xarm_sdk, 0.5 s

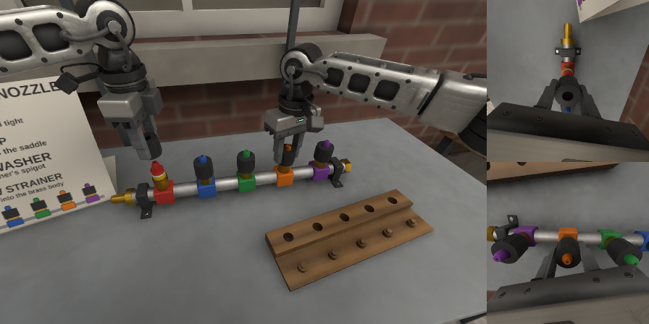R 521 -142 923, 0 0 -100, -39 92 0, 40. L 485 156 993, 0 0 -100, 99 -10 0, 40. Base. Camera 124 -7 1247, 76 -6 -65, -8 -100 0
right.set_servo_cartesian([520.8, -141.8, 922.9, 180.0, -0.1, -157.2])
right.set_gripper_position(308)
left.set_servo_cartesian([484.5, 155.8, 992.9, 179.9, -0.2, 84.1])
left.set_gripper_position(310)
base.move(0.0, 0.0, 0.0)

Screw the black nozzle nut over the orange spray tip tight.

right.set_servo_cartesian([520.8, -141.7, 920.9, 180.0, -0.1, -209.9])
right.set_gripper_position(262)
left.set_servo_cartesian([484.4, 155.7, 954.3, 180.0, 0.2, 104.4])
left.set_gripper_position(264)
